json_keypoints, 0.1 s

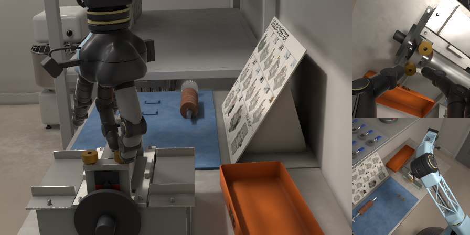R 713 -383 199, 1 0 -100, -56 83 -1, 30, tips 0 -24 174, 30 121 161, 0 29 179, -30 124 157. Camera 892 -1083 503, -12 93 -35, 99 11 -4
{"arm": {"points": [711.4, -382.8, 319.3, 727.0, -403.4, 199.5, 698.9, -361.7, 199.2], "thumb": [0.0, -24.2, 174.3], "index": [30.3, 120.5, 160.7], "middle": [0.0, 29.3, 178.6], "ring": [-30.3, 124.2, 157.5]}}

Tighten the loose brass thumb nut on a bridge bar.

{"arm": {"points": [712.7, -384.7, 313.0, 731.7, -411.0, 193.0, 695.5, -357.0, 193.0], "thumb": [0.0, -39.3, 177.6], "index": [30.3, 125.1, 156.7], "middle": [0.0, 27.3, 178.3], "ring": [-30.3, 125.1, 156.2]}}
